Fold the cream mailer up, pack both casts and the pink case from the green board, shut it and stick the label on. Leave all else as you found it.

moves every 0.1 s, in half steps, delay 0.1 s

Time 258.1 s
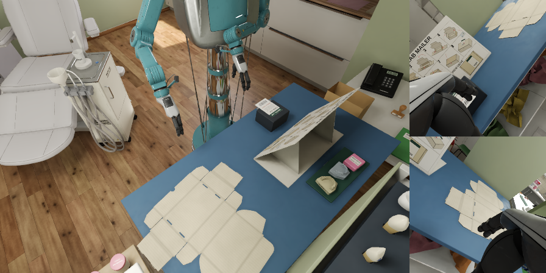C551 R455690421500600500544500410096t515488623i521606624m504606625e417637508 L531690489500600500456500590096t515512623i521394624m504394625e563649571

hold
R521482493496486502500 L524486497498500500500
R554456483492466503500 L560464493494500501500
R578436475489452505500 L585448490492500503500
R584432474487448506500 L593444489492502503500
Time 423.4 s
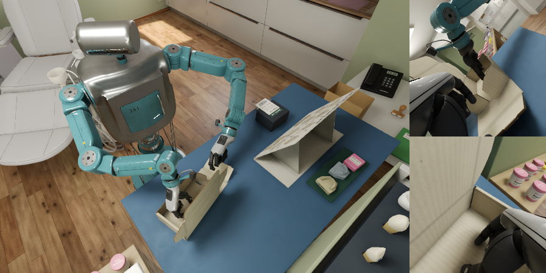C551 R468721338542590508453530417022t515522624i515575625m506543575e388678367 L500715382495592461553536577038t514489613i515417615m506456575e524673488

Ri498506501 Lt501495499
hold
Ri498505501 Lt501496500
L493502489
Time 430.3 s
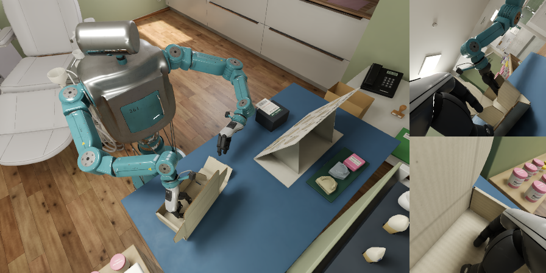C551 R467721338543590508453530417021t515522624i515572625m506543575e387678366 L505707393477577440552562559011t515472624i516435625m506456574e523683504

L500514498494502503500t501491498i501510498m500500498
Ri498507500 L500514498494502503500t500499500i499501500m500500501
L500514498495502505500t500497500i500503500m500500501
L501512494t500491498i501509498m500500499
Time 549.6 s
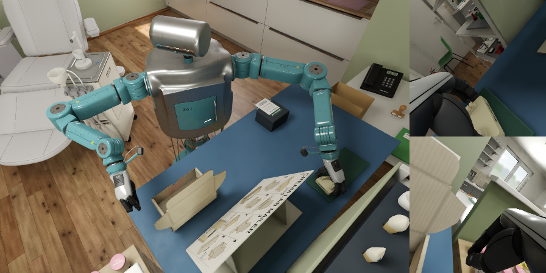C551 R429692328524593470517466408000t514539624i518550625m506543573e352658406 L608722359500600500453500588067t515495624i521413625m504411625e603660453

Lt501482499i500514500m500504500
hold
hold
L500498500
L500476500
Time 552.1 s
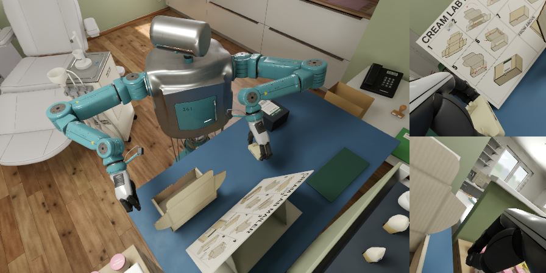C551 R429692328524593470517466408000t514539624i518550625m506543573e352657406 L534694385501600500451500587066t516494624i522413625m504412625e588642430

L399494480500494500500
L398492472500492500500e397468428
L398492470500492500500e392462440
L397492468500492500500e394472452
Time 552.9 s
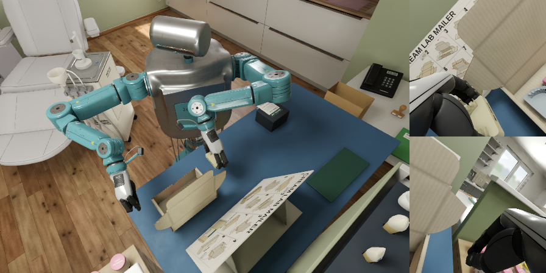C551 R429692328524593470517466408000t514539624i518550625m506543573e352658406 L491692373500600501441499580066t515493624i522413625m504412625e544634407

L404492471498492500500e394498492
L439496481e433500498
L479500492
hold
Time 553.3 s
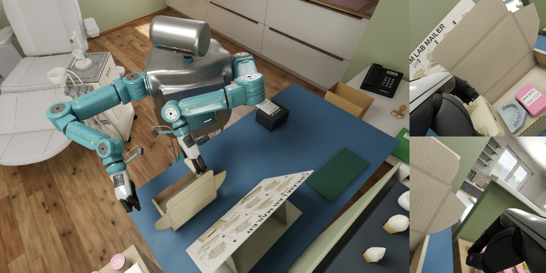C551 R429692328524593471517466407000t514539624i518550625m506543573e352658406 L475691368500600500437500578066t515493624i522413625m504412625e529634406

hold
hold
hold
B501499500
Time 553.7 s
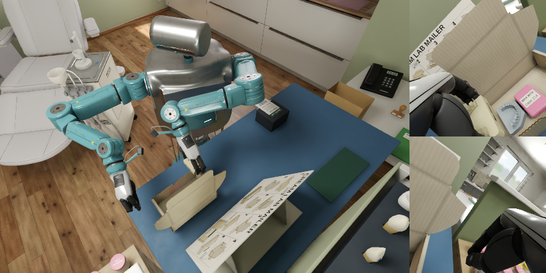C551 R429692328524593470517466408000t514539624i518550625m506543573e352658406 L475691368500600500437500578066t515493624i522413625m504412625e530634406

B504491500
B510478500
B517465500
B522455500
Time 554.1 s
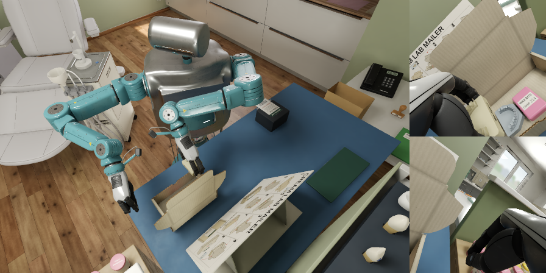C551 R424692324524593470517466408000t514539624i518550625m506543573e345658400 L470690365500600500437500578066t515493624i522413625m504412625e523634400

B524449499
B524449499
B521455500
B517464500
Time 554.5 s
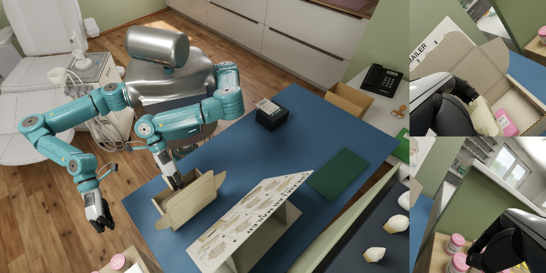C551 R405692309524593471517466407000t514539624i518550625m506543573e327658385 L451691349500600500437500578066t515493624i522413625m504412625e504634385

B511476500
hold
hold
hold
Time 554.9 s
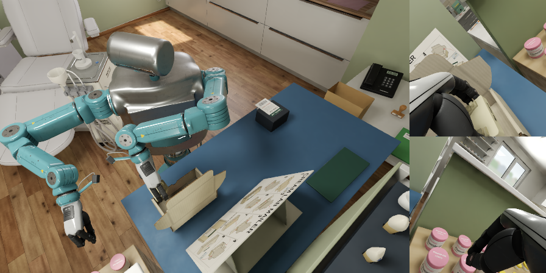C551 R397693302524593471517466407000t514539624i518550625m506543573e321658381 L443691343500600500437500578066t515493624i522413625m504412625e499634381

hold
hold
hold
hold
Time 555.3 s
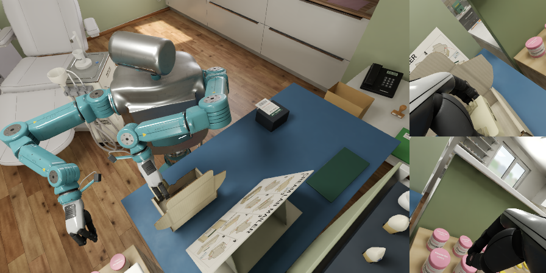C551 R398692303524593470517466407000t514539624i518550625m506543573e322658381 L444691343500600500437500578066t515493624i522413625m504412625e499634381

hold
hold
hold
hold
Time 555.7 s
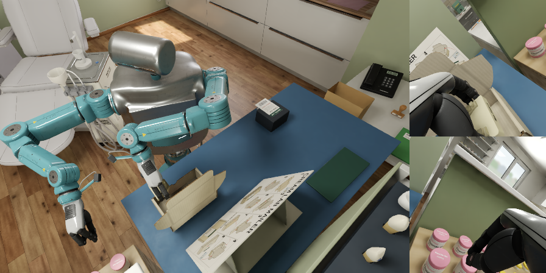C551 R398692303524593470517466407000t514539624i518550625m506543573e321658381 L444691343500600500437500578066t515493624i522413625m504412625e499634381

Lt502483499i499515499
hold
hold
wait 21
L517528488
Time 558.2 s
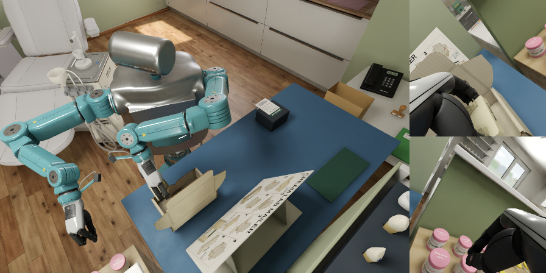C551 R398692303524593470517466407000t514539624i518550625m506543573e321658381 L444691343500600500437500578066t516494624i521413625m504412625e499634381

L533556474e530554484
L537572469e534580480
L531574472t500483499i499514499m501503500e526578485
L516576482e515574490
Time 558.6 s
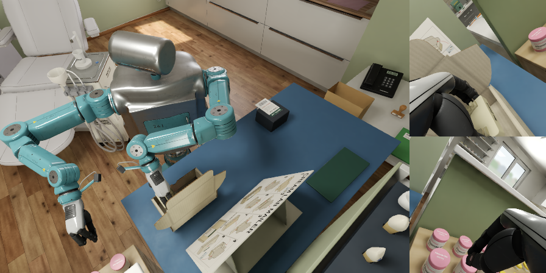C551 R398692303524593471517466407000t514539624i518550625m506543573e322658381 L451704338500600500437500578066t516494624i521413625m504412625e505647378

L503574490e503580494
L495570495e496576496
L494562497
L496544498
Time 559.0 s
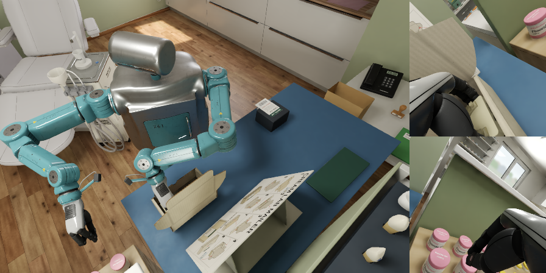C551 R398692303524593470517466407000t514539624i518550625m506543573e321658381 L451719336500600500437500578066t515494624i521413625m504412626e504662377

L498528500e500526502
L500514500e502520502
hold
hold
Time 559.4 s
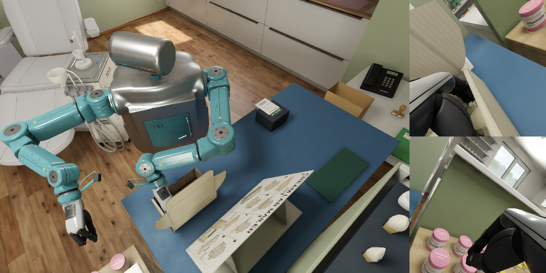C551 R398692303524593470517466407000t514539624i518550625m506543573e321658381 L451723336500600500437500578066t515494624i521413625m504412626e504666377

L500500500
hold
hold
hold
L502500500
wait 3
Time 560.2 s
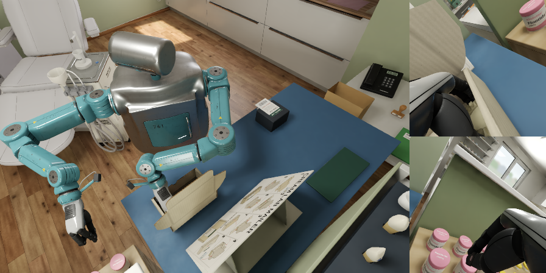C551 R398692303524593470517466407000t514539624i518550625m506543573e321658381 L451723336500600500437500578066t515494624i521413625m504412626e504666377

Lt501488500i500510500m500502500
Lt500497500i500503500m500501500
Lt500501500i500499500m500499500
Lt500501500i500498500m500498500
Lt500501500i500498500m500497500
Lt500502500i500498500m500497500
Lt500503500i500497500m500497500
hold
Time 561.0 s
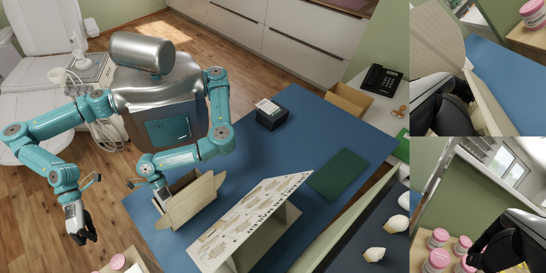C551 R398692303524593470517466407000t514539624i518550625m506543573e321658381 L451723336500600500437500578074t515498624i521409625m504408626e504666377

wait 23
Lm500500499
hold
hold
Rt500501500i500506502m500500502
Rt500488502i499517503m499501515
Rt499466502i500537503m498518539
Rt501456500i503546499m498549548 Lm500499501
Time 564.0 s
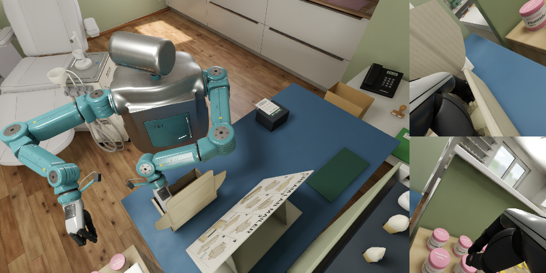C551 R398692303524593470517466407002t514534626i518559627m505543582e321658381 L451723336500600500437500578076t515499624i521408625m504408625e504666377

Rt502464498i504542496m499559536
Rt501476496m500547514
Rt500487497m500521502
Rm500508499
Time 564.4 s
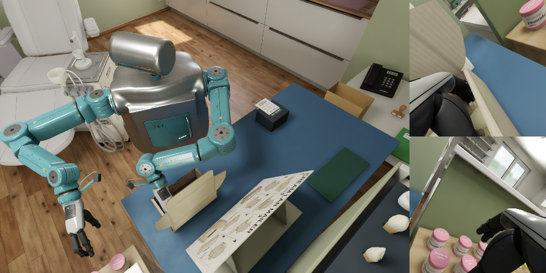C551 R398692303524593470517466407096t515491624i521604625m504602626e321658381 L451723336500600500437500578076t515499624i521408625m504407626e504666377

Rt500498499 Lt500499500i500501500
L500474502t500493500i500507500m500506500
L502436502t500488500i500512500m500512500
L504412504498504502500t500488500i500512500m500512500
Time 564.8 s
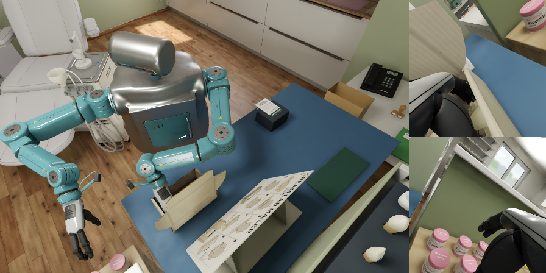C551 R398692303524593470517466407096t515488623i521606624m504606625e321658381 L451719336500600500437500578069t515495624i521412625m504410626e505663377

L504408504495506505500t500489500i500512500m500512500e520440502
L504408504487512512500t500490500i500512500m500513499e539424507
L505408505478522519500t500491500i500505500m500506499e560436513
L507408507471528526500t500498500i500505500m500506500e579460519
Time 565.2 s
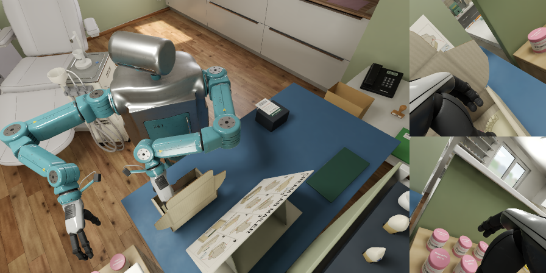C551 R398692303524593470517466407096t515488623i521606624m504606625e321658381 L452700336494600493443502582040t515482624i521427625m504426625e513650378

L507410505467532528500t500497500e585476524
L504410504465532530500t501500500i500501500m499500500e584486528
L504412504465532530500t501493499i500505499m500502499e582504531
L504436502476524521500t500497500i500501500m500501500e555514522
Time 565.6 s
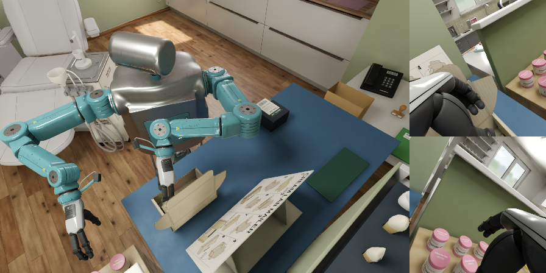C551 R398692303524593470517466408096t515488623i521606624m504606625e321658381 L452680337470592473461514591034t515479624i521430625m504429625e531646384

Lt500496500i500503500m500502500e523510509
L500496500498502502500t499501500i500498500
hold
Li500498500
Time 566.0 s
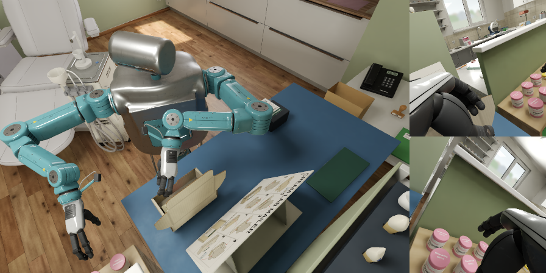C551 R398692303524593470517466407096t515488623i521606624m504606625e321658381 L452674337462587469467519593029t515475624i521432625m504431625e534648386

hold
R500498500 Lm500499500
R500490500e500500502 L498492500e496514496
R500476502e500496504 L498478500e492520499
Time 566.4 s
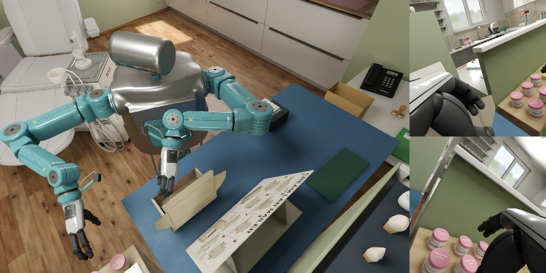C551 R398692303524593470517466407096t515488623i521606624m504606625e322658381 L452674337462587469467519593031t515476624i521430625m504430625e534649385

R500464502e503486506 L500464502e488512503
R498454502e503472506 L500454502e489498507
R500446502e502468504 L500446502498500500500e485492508
R500442500498500500500e504470504 L500442500e485486506
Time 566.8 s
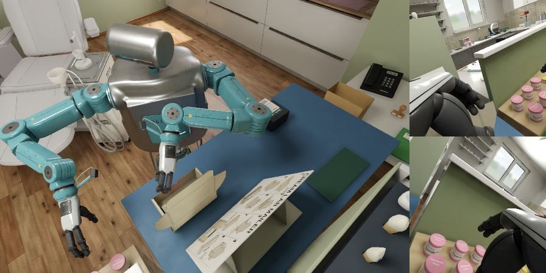C551 R398683303524592470517466408096t515488623i521606624m504606625e322653382 L452665337462587469467519593031t515476624i521430625m504430625e531649386

R500452500e504472504 L500452500e487484508
R500458500e504470504 L500458500e489480507
R500462500e504470504 L500462498e489480507
R500464500e504472504 L500464500e489480507
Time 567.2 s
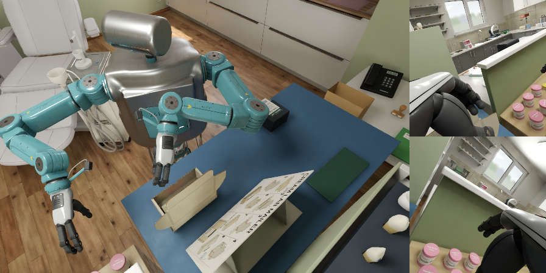C551 R398673303524592470517465408096t515488623i521606624m504607625e323646383 L452655337462587468467519593031t515476624i521430625m504430625e529645388

R500462498e504472504 L500462500e489480507
R500462498e504472502 L500462500e489480509
R500462500e504472504 L500462500e489478509
R500460500e504470504 L500460498e489476509
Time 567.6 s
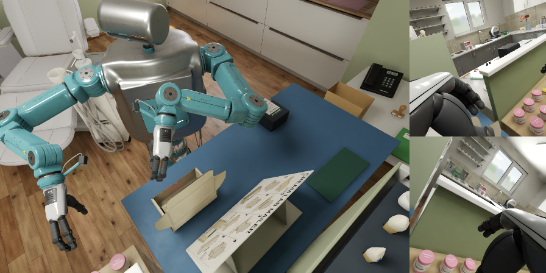C551 R398665303524592470517465408096t515488623i521606624m504607625e324641383 L452647337462587469467519593031t515476624i521430625m504430625e527641390

R500458500e506470501 L500458498e487478508
R502460500e506472501 L500462500e485482508
R502460500502500500500e506474501 L500460500e483484508
R500464498e506476503 L500464498e481486508
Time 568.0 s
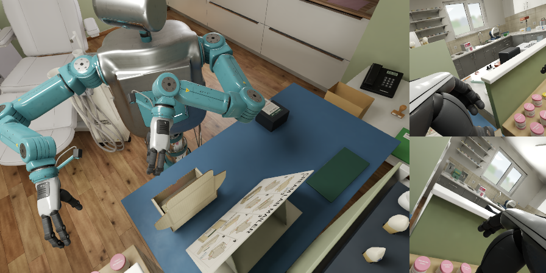C551 R398656303524592470517465408096t515488623i521606624m504607625e325634384 L452639337462587469467519593031t515476624i521430625m504430625e524637392

R500474500e506482503 L500472498e483494510
R500486498e506496503 L502486498502500500500e483508508
R500496498e504506502 Le482514502
Re502508500
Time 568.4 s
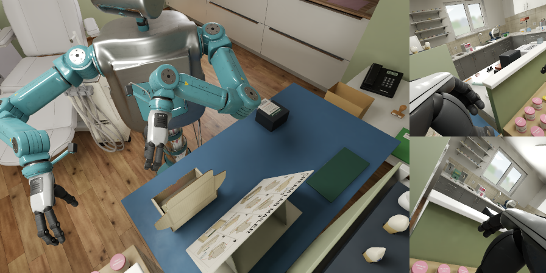C551 R398652303524593471517466407096t515488623i521606624m504607625e326633384 L452634337462587469467518593031t515476624i521430625m504430625e521638393

L500500500
hold
R500498502
B499500501
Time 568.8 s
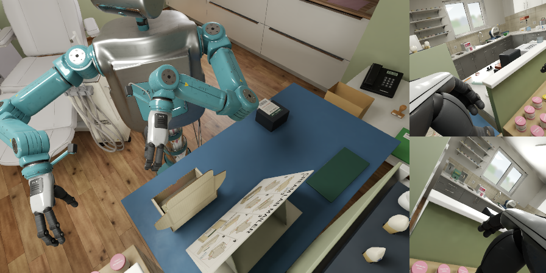C551 R398652303524593470517466407096t515488623i521606624m504607625e327633384 L452634337462587469467518593031t515476624i521430625m504430625e520638393

B497495510
B493487524
B489478540
B485471553
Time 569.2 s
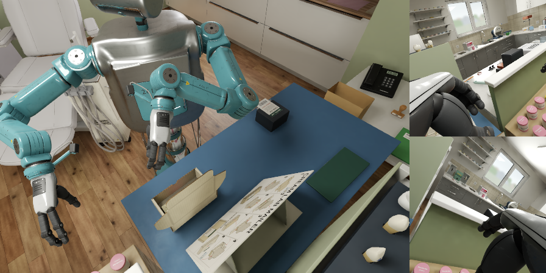C551 R402652302525593472522466408096t515488623i521606624m504607625e326633378 L454634339463587468463518591031t515476624i521430625m504430625e519638400

B483465563
B482462568
B482461570
B483463567
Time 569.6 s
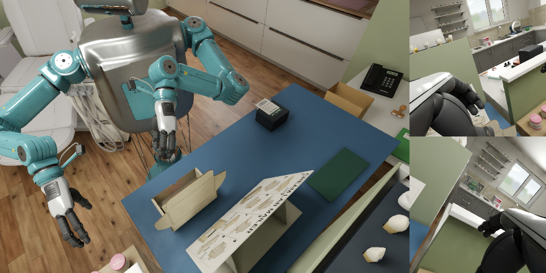C551 R415652301530593477539466414096t515488623i521606624m504607625e327633360 L460634347470587461446518582031t515476624i521430625m504430625e511638420

B484467560
B487473549
B490481536
B495490520
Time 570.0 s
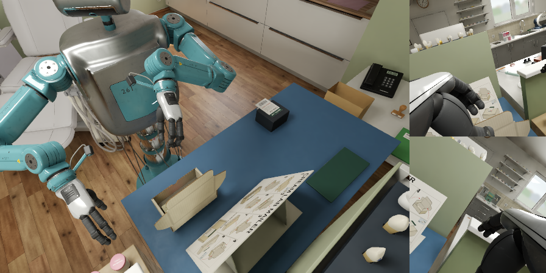C551 R427652302534593482553466422096t515488623i521606624m504607625e330633347 L463634355477587456433518572031t515476624i521430625m504430625e503638435

hold
hold
hold
hold
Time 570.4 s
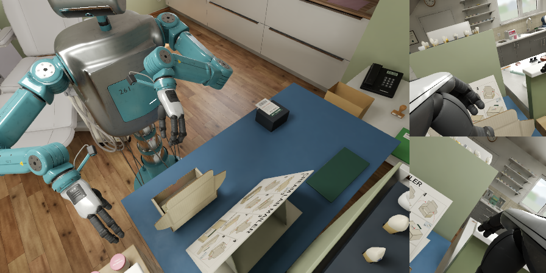C551 R430652303534593483554466423096t515488623i521606624m504607625e330633346 L464634356478587456431518570031t515476624i521430625m504430625e503638435

hold
hold
hold
hold
Le515476506
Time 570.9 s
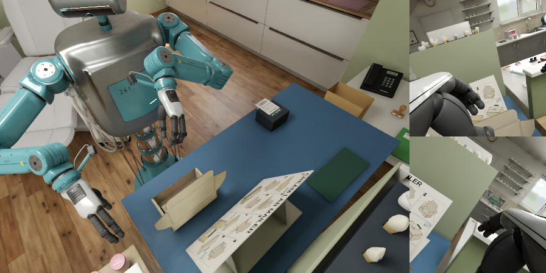C551 R429652303534593483554466423096t515488623i521606624m504607625e330633346 L464634356478587456431518570031t515476624i521430625m504430625e502638435

Le530450513
Le534436516
Le530436517
Le524436515
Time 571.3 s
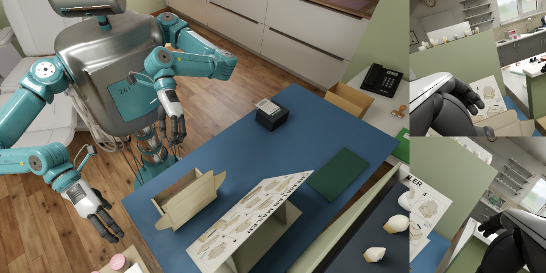C551 R429652303534593483554466423096t515488623i521606624m504607625e330633346 L464634356478587456431519570031t515476624i521430625m504430625e508626438

Le515454510
hold
hold
hold
